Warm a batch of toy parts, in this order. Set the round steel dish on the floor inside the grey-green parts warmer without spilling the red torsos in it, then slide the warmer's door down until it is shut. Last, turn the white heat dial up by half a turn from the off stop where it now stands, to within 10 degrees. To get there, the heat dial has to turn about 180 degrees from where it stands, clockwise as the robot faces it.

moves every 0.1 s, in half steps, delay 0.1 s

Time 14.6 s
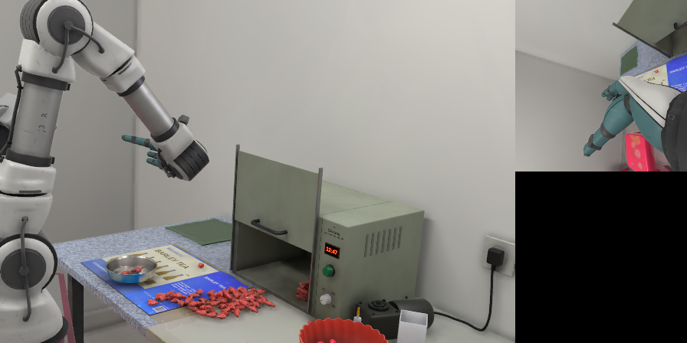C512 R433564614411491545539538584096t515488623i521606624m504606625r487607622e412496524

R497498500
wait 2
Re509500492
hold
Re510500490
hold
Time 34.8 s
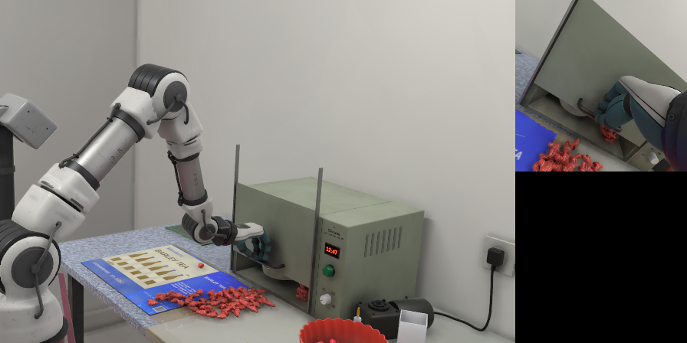C512 R508643644539587532566450555000t514541623i521551626m504549624r488551621e451528570

R500544500
R499530499
R497516500
R499508501
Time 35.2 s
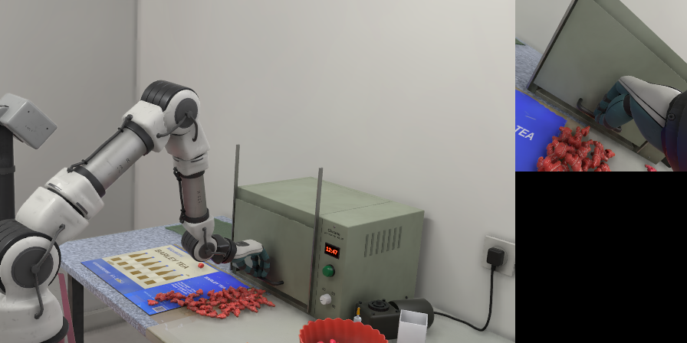C512 R508654644539586532566450555000t514541623i521551626m504549624r488551621e456536575

R500506500
R500504500
R500502500
hold
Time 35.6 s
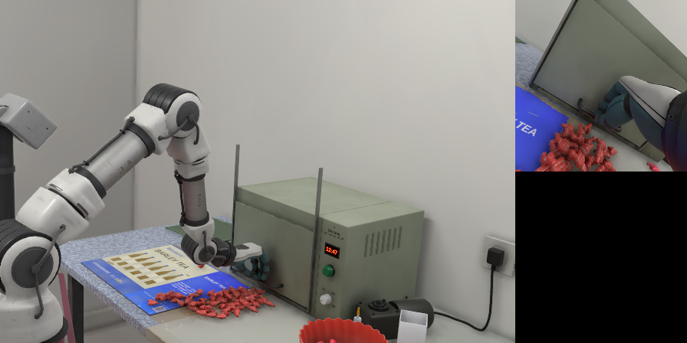C512 R508655644539587532566450555000t514541623i521551626m504548624r488551621e457537575

R499500499
R499502499
hold
R499502501t500504500
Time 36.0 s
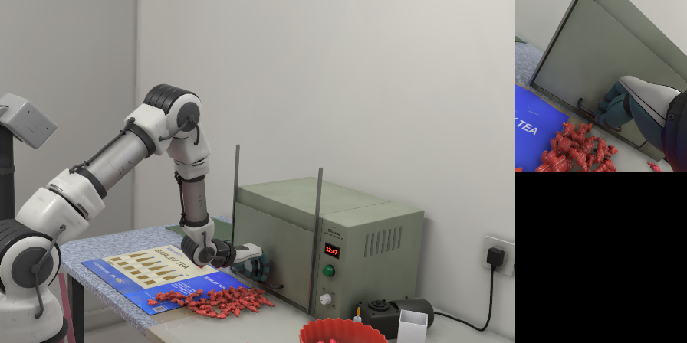C512 R508656644539587532567450555000t514541623i521551626m504549624r488551621e457537575

hold
R500500500t500504499
R500500500
R500502500
R500502500
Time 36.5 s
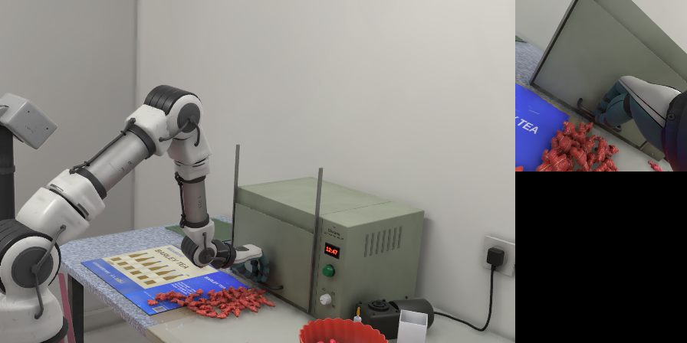C512 R508656644539587532567450555000t514542624i521551626m504549624r488551621e457538576

R500502500
hold
hold
hold
